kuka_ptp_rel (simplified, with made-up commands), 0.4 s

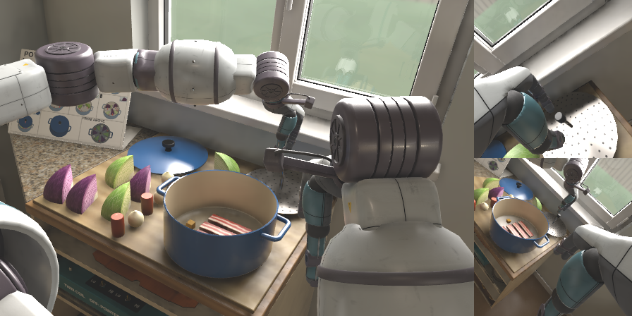R joints 34 66 44 131 -86 104 -170, 450 -453 296, 1 0 -100, 92 39 1, 119, tips 21 -14 152, 30 130 154, 6 130 154. L joints 126 -2 -90 60 63 -77 66, 904 -235 186, -1 0 -100, -100 -1 1, 25, tips 21 -27 153, 22 -90 155, 9 -55 93. Torso joints 395. Base. Camera -23 -551 672, 79 39 -48, 48 -87 9

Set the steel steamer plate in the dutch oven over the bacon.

R: PTP_REL {A1 -0.05, A2 -0.05, A3 -0.04, A4 0.02, A5 -0.06, A6 -0.01, A7 -0.02}
L: PTP_REL {A1 -0.83, A2 -1.65, A3 -0.20, A4 -5.85, A5 0.40, A6 2.88, A7 -4.32}
L: GRIP(25.2)
